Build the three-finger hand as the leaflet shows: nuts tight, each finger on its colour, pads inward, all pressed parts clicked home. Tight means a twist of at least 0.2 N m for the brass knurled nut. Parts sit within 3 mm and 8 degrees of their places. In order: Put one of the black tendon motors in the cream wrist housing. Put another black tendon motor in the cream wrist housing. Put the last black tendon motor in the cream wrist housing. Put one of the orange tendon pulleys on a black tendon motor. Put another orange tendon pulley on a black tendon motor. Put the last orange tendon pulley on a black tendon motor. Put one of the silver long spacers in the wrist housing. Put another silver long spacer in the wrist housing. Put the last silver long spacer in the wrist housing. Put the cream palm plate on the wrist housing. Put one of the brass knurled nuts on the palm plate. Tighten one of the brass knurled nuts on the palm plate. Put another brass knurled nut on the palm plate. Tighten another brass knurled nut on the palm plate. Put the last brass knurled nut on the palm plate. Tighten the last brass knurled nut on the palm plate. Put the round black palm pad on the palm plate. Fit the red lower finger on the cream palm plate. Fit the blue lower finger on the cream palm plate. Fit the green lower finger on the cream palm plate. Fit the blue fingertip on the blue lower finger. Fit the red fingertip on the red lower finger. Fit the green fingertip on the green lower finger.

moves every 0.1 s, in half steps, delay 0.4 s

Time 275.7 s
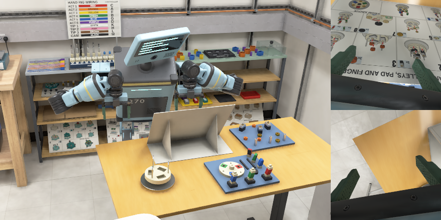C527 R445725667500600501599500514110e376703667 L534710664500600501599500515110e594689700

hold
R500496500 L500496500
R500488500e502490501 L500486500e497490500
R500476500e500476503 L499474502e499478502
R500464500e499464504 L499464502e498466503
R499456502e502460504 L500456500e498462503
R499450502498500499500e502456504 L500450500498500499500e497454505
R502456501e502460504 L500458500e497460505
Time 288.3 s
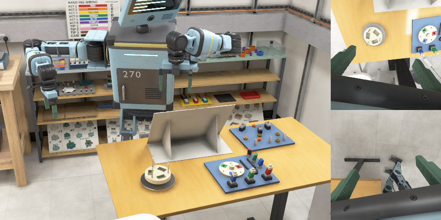C527 R365716663499600501445499584110e329655730 L515663617500600501600500496110e578619661

hold
hold
L500498500
hold
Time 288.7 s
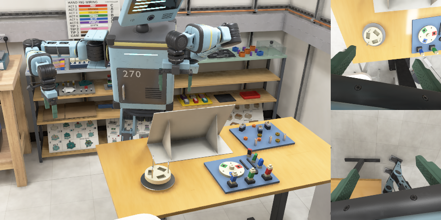C527 R365716663499600501445499584110e329655730 L515663617500600501600500496110e576612664

L508502503500498500460
L523506508500492500460
L548512517500482500460
L573518526500470500460e560510539
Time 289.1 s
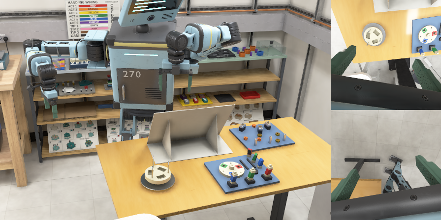C527 R365716663499600501445499584110e329655730 L515663617500600501600500496110e576612664

L590524535500464500460e575516554
L597526537500460500470e579526559
L599526538500460500500e576530564
L599526538500460500500e574542565
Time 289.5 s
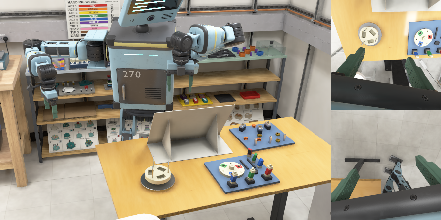C527 R365717663499600501445499584110e329655730 L527666622500600501599500513057e585614669

L599528538500460500500e571560560
L602526538500460500500e566566564
L600526537501460498500
L600528537501460498500
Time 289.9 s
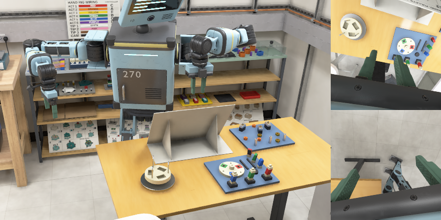C527 R365717663499600501445499584110e329656730 L546671629500600500592500538034e602621683

L599526538500460500500
L601526539500458500500
L601526539501460498500
L599528538501460498500
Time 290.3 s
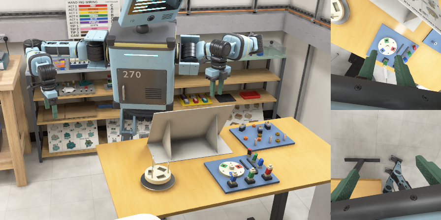C527 R365716663499600501445499584110e329656730 L570677638500600500574500567034e615635697

L597528537501460498500
L598528540501458498500
L593530544501458498500e506548561
L588536548500458500500e499540564
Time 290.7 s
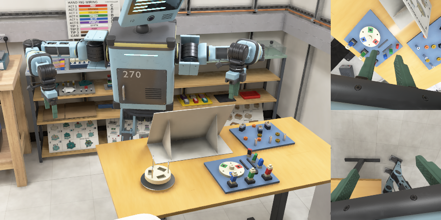C527 R365716663499600501445499584110e329656730 L592683647500600500551500586034e621651712

L582542554500458500500e497530570
L574546558501456498500e495520573
Re500500500 L566552564501456498500e489508579
L553556568500456500500e485498586
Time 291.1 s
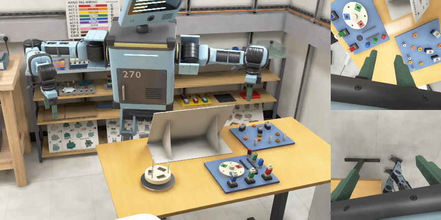C527 R365716663499600501445499584110e329656730 L612690656499600500521500598034e622662726

L540562574501456498500e480490590
L526564577499458497500
L512568580498462499500
L499574583500464500500
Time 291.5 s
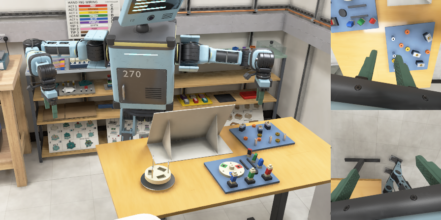C527 R365717663499600501445499584110e329656730 L624701668499600500492500600034e619665743

L487574582500466500500e456518581
L478576581500466500500e450524580
L475576582500468500500e445522577
L475576582500468500500e447500570
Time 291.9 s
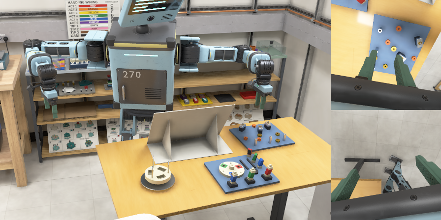C527 R365716663499600501445499584110e329656730 L627715686500600500463500593034e612666762

L476574577500468500500e457468558
L478574574500470500500e470446542
L482566560500478500500e485446523
L489552538500486500500e499460504
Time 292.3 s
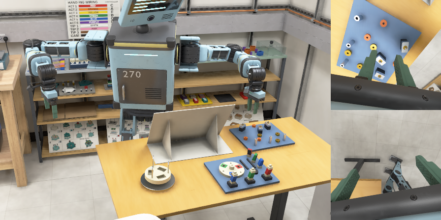C527 R365716663499600501445499584110e329656730 L622734706500600500439500579034e601669778

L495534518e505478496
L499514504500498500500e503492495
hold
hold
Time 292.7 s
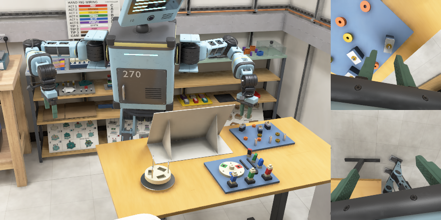C527 R365716663499600501445499584110e329655730 L618746717500600500428500569034e598658784

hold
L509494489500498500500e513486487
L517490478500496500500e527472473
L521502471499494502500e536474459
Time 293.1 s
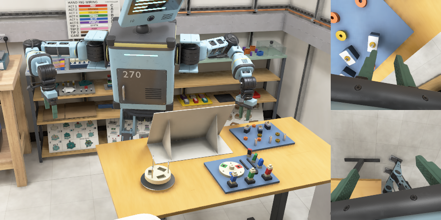C527 R365716663499600501445499584110e329656730 L618748717500600500427500569034e598657783

L521516471499494502500e536482456
L515514481e521492471
hold
hold
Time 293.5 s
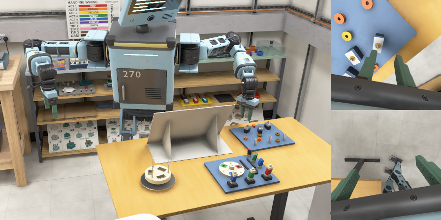C527 R365716663499600501445499584110e329655730 L621747713500600500425500566034e603653778

hold
L499514502
L499530502501498498500
L502538501
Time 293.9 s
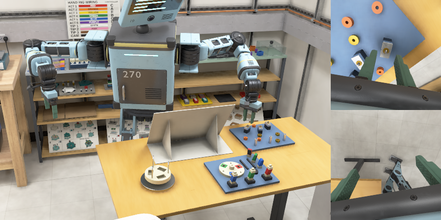C527 R365716663499600501445499584110e329656730 L623749711500600500424500565034e606652774

L500542500
L500538500e508520488
L500530500
L500518500
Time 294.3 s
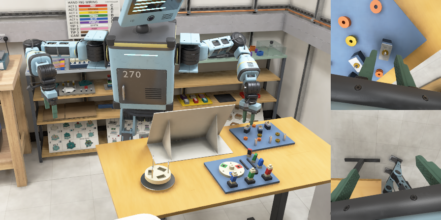C527 R365716663499600501445499584110e329656730 L623754711500600500424500565034e607654772

hold
hold
hold
L500500500500500500478
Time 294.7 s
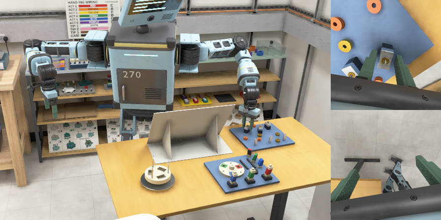C527 R365716663499600501445499584110e329656730 L623761711500600500424500565034e609657770

hold
hold
hold
L500488500
L501468498
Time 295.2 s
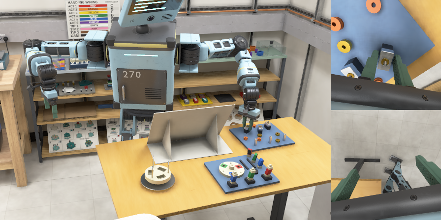C527 R365716663499600501445499584110e329656730 L623761711500600500424500565022e609657770

L505446482500502500500e496484507
L510428452e505486492
L519422424500504500500e521492468
L525430404500506500500e532500447
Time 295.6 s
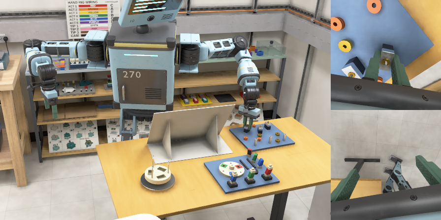C527 R365716663499600501445499584110e329656730 L623758711500600500424500565022e608655771

L527438393500506500500e537506429
L526440390500506500500e536508423
L519440391500506500500e533508416
L506440389500506500500e529506411
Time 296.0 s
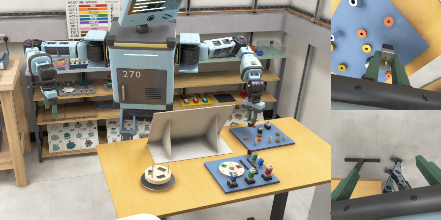C527 R365716663499600501445499584110e329655730 L627741693500600500426500568022e612654765

L487448389500506500500e524506408
L466452392500508500500e519506409
L443458396498508499500e512502408
L424470408500508500500e507502412
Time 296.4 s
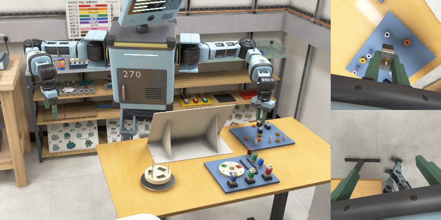C527 R365716663499600501445499584110e329656730 L630730673500600500429500570022e619655747

L408480418500508500500
L398484426498506499500
L391492436500506500500
L390496442500506500500
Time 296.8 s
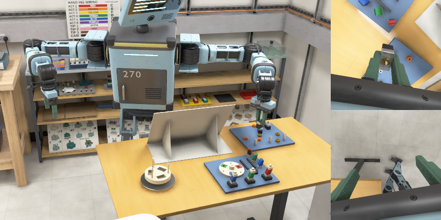C527 R365717663499600501445498584110e329656730 L619721650500600501433500574022e622656727

L386500445499506502500
L384502448499508502500
L385502449500508500500e469498408
L385502446500506500500e461496403
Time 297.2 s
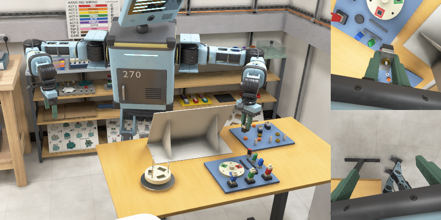C527 R365716663499600501445499584110e329656730 L596719636501600500437500578022e620656709

L385502446499506502500e454498406
L384506448499506502500e445504405
L386504445497506501500e435504405
L387510446500506500500e426506409
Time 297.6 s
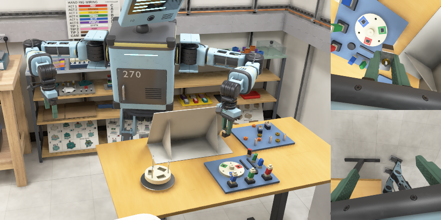C527 R365716663499600501445499584110e329656730 L571719625501600500441500581022e614656689

L386510445500508500500
L387512443500508500500
L388514444500506500500
L388512444499506502500
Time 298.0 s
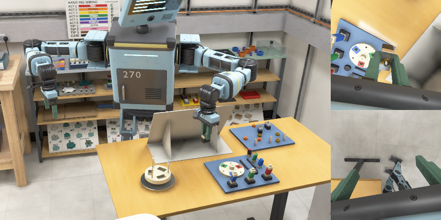C527 R365716663499600501445499584110e329656730 L543721612500600501445500584022e600657668

L390522445497506501500
L398538448497506501500
L420564458
L451594473500502500500
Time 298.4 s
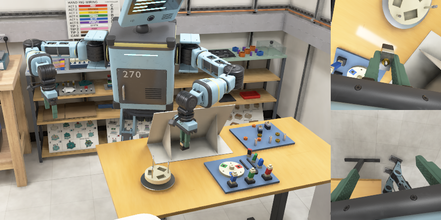C527 R365716663499600501445499584110e329656730 L521724601500600501449499586022e579660652

L480596487500502500500
L498574496
L504544498
L503520499
